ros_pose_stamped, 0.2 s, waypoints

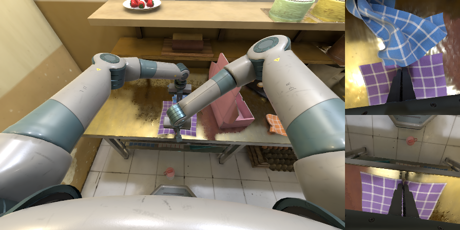R 487 -4 16, 26 -1 -97, 3 100 0, 4. L 683 -13 13, 0 0 -100, -3 -100 0, 2. Base. Head 3 54. Camera 129 3 671, 58 3 -81, 5 -100 0
right_pose: {position: {x: 0.4868, y: -0.0042, z: 0.0159}, orientation: {x: 0.013, y: 0.991, z: -0.003, w: 0.131}}
right_gripper: {position: 0.0040}
left_pose: {position: {x: 0.6825, y: -0.0132, z: 0.0131}, orientation: {x: 1.000, y: -0.014, z: 0.000, w: 0.001}}
left_gripper: {position: 0.0019}
base: {forward: 0.0000, left: 0.0000, turn_left: 0.000}
head: {pan: 0.050, tilt: 0.948}

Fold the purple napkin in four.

right_pose: {position: {x: 0.4838, y: -0.0036, z: 0.0150}, orientation: {x: 0.014, y: 0.991, z: -0.002, w: 0.130}}
right_gripper: {position: 0.0064}
left_pose: {position: {x: 0.6786, y: -0.0117, z: 0.0120}, orientation: {x: 1.000, y: -0.015, z: 0.000, w: 0.000}}
left_gripper: {position: 0.0000}
base: {forward: -0.0001, left: -0.0001, turn_left: 0.000}
